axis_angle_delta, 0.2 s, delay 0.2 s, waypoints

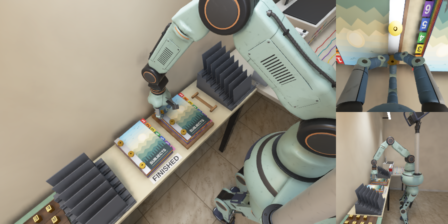R 482 139 71, 1 0 -100, 44 90 0, 18, tips 0 -16 146, 16 4 146, -14 11 146. Base. Camera 59 434 803, 45 -35 -82, -68 -73 -6

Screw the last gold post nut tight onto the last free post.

position: 0.1 0.0 0.0; rotation: 0.08 -0.43 -0.90 0.1; gripper: 4.5; thumb: 0.0 -1.8 0.0; index: 1.4 1.2 0.0; middle: -1.5 0.7 0.0
base: 0.0 0.0 0.0
